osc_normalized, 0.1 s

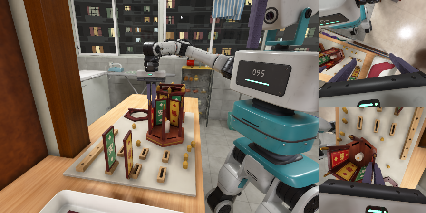R 457 -291 177, 0 0 -100, 89 -45 0, 7. L 330 201 455, 0 0 -100, 0 100 0, 128. Base. Camera 645 440 442, -28 -90 -34, -95 30 1

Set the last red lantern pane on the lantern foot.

[0.000, 0.001, -0.003, 0.000, 0.000, 0.000, 0.62, 0.000, 0.000, 0.000, 0.000, 0.000, 0.000, -1.00, 0.000, 0.000, 0.000]
